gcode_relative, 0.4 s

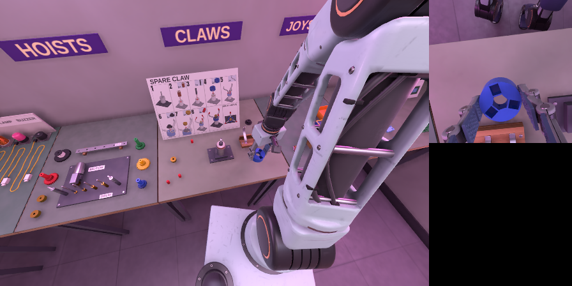R 357 -11 928, 1 0 -100, -45 89 -1, 58. Camera -9 143 1520, 56 6 -83, 11 -99 0

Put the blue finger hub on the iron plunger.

G91 G1 X9.2 Y66.7 Z64.0 A0.3 B0.0 C22.2 S48.5
